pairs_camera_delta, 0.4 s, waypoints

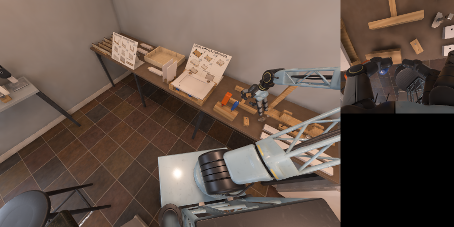R 589 -93 922, 5 40 91, 62 70 -34, 22, tips 0 -24 158, 30 125 156, 0 22 160, -30 124 157. Base. Head -8 56. Camera 922, 0 -56 -83

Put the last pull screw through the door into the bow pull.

position x=+69 y=+116 z=+95 rotation rx=-9.8 ry=-5.0 rz=-4.1 grip=-1 thumb thumb_x=+0 thumb_y=+0 thumb_z=+0 index index_x=+0 index_y=+0 index_z=+0 middle middle_x=+0 middle_y=+0 middle_z=+0 ring ring_x=+0 ring_y=+0 ring_z=+0 | base forward=+0 left=+0 turn_left=+0.0
